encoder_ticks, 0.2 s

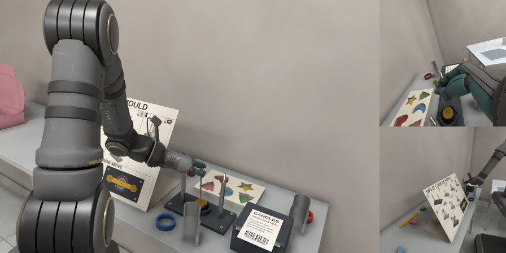R joints -19 18 -4 131 101 -68 38, 439 -101 951, 74 -45 -49, -52 -85 0, 0, tips 13 32 105, 18 44 106, 3 45 105. Torso joints 526. Base. Camera -195 -219 1313, 91 22 -36, 26 -96 7
1832,2257,1999,3542,3195,1279,2482,0,13,32,105,18,44,106,3,45,105,526,0,0,2048

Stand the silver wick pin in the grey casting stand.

1833,2274,1997,3544,3188,1284,2501,0,14,37,103,17,41,105,3,44,105,526,0,0,2048
